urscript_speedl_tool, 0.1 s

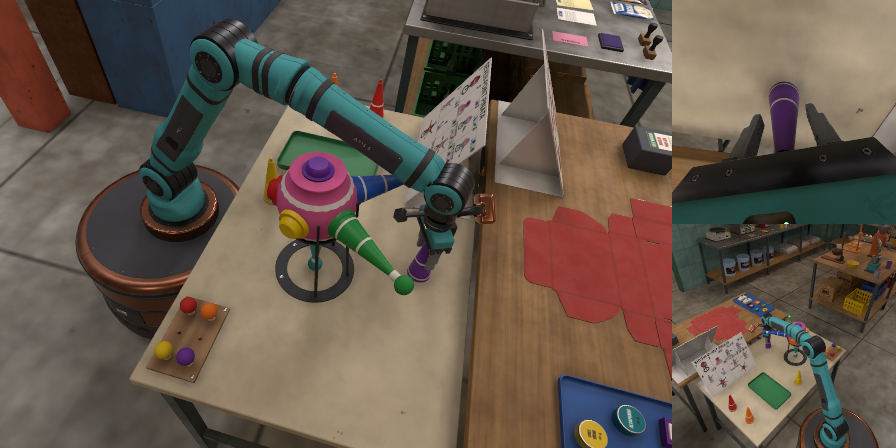R 264 845 615, 0 100 0, -16 0 99, 59. Base. Camera 928, 4 77 64, 100 -6 0

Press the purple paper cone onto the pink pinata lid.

speedl(in_tool([0.003, 0.005, 0.005, 0.00, 0.00, 0.00]), a=5)
rq_move(211)
set_base([0.000, 0.000, 0.00])
